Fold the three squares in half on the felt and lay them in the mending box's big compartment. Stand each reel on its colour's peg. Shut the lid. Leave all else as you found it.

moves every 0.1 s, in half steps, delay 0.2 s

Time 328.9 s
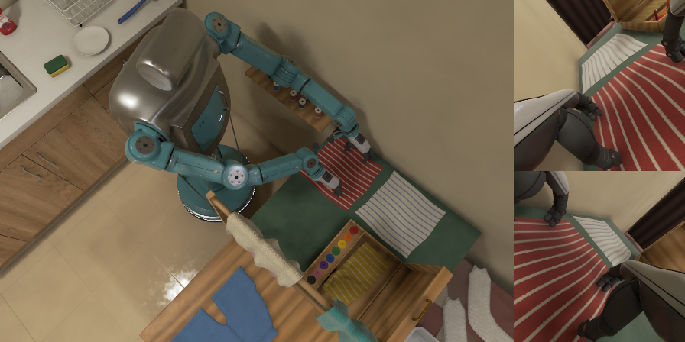C569 R556850368499600500585501448069t515504624i521589625m504589625e468782357 L587850402499600501416499555070t515496624i521411625m504411625e514785461

hold
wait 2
R500502500
Rt500501500e505494496 L500502500t500498500i500502500m500502500
Rt500505500i500497500m500498500 Lt500496500i500503500
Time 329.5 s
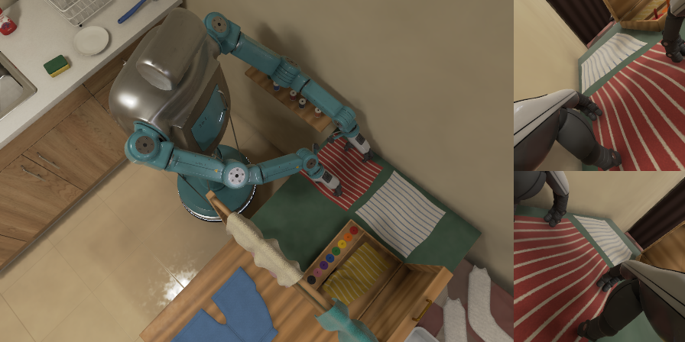C569 R556851368499600500585501448069t515504624i521589625m504589625e468781358 L587851402499600500416499555070t515496624i521411625m504411625e514784460

Rt500502500i500498500 Lt500498500i500501500
Rt500505500i500496500 Lt500495500i500503500m500502500
Rt500501500i500498500m500498500 Lt500498500i500501500m500502500
Rt500503500i500498500 Lt500497500i500502500m500501500
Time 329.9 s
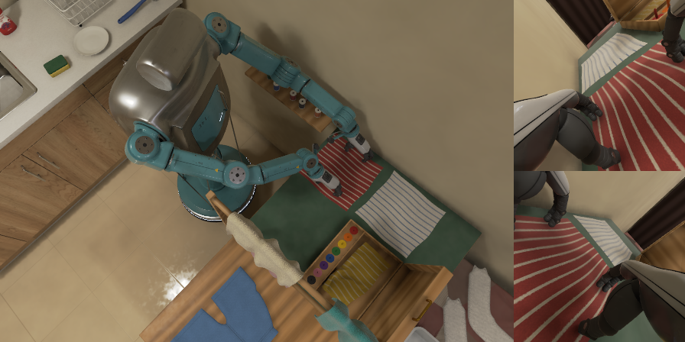C569 R556851368499600500585501448063t515509624i521586625m504588625e468781357 L587851402499600500416499555063t515491624i521415625m504412625e514785460

Rt500508500i500495500m500496500 Lt500493500i500505500m500504500
Rt500502500i500497500m500495500 Lt500499500i500502500m500505500
Rt500504500i500496500m500498500
Rt500497500i500499500m500498501 Lt500502500
Rt500499500m500500501 Lt500499500i500502500m500504500
Rt500505500i500496500m500498500 Lt500496500i500503500m500501500
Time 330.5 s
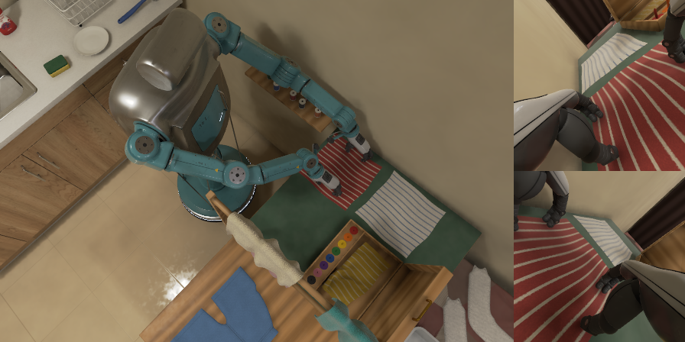C569 R556851368499600500585501448057t515512624i521583625m504585625e468781357 L587851402499600500416499555057t515489624i521417625m504416625e514785461

Rt500501500i500498500 Lt500499500i500502500m500502500
Rt500503500i500498500 Lt500497500i500502500
Rt500507499i500495500m500496500 Lt500493500i500505500m500503500
Rt500500499i500498500m500495500 Lt500498500i500502500m500505500
Rt500503500i500497500m500498500 Lt500496500i500504500m500502500
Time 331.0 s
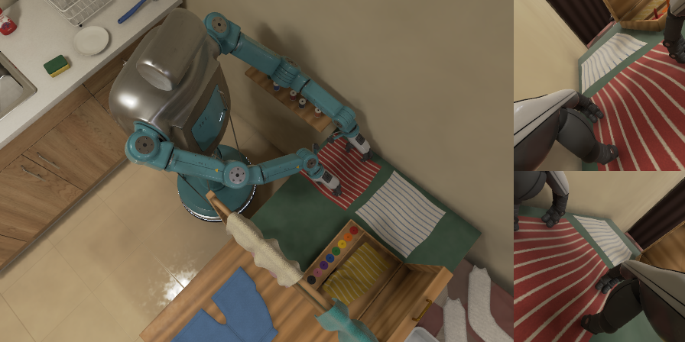C569 R556851368499600500585501448052t515515624i521581625m504584625e468781357 L587851402499600500416499555053t515486625i521419625m504417625e514785461

R500502500t500496500i500500499m500497500 Lt500502500i499500500m500503500
Rt500498501i500499500m500499500 Lt500500499i500502500m500504500
Rt500503500i500497500m500498500 Lt500497500i500503500m500502500
Rt500501500i500498500 Lt500499500i500501500m500501500
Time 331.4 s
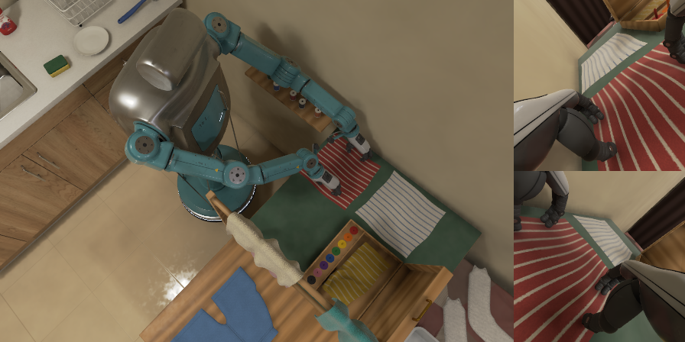C569 R556851368499600500585501448049t515516624i521579625m504580625e468781357 L587851402499600500416499555046t515483624i521422625m504421625e514785461

Rt500503500m500499500 Lt500498500i500502500m500501500
Rt500508499i500494500m500497500 Lt500502500i500501500m500502500
Rt501512498i500492499m500495499
Rt501509498
Rt500492501i500504501m500499501
